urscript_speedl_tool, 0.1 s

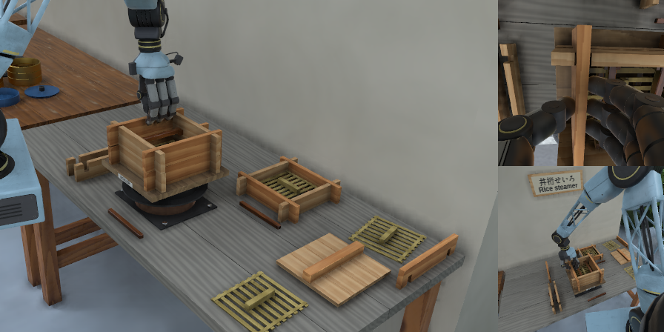R -221 618 1461, 7 99 -9, 65 -12 -75, 9, tips 0 -18 176, 30 14 178, 0 14 179, -30 15 178. Base. Camera 847, 3 46 89, 100 -6 0

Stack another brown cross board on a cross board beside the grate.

speedl(in_tool([-0.003, -0.004, 0.011, 0.00, 0.00, 0.00]), a=5)
rq_move(255)
set_thumb([0.000, 0.000, 0.000])
set_index([0.000, 0.000, 0.000])
set_middle([0.000, 0.000, 0.000])
set_ring([0.000, 0.000, 0.000])
set_base([0.000, 0.000, 0.00])
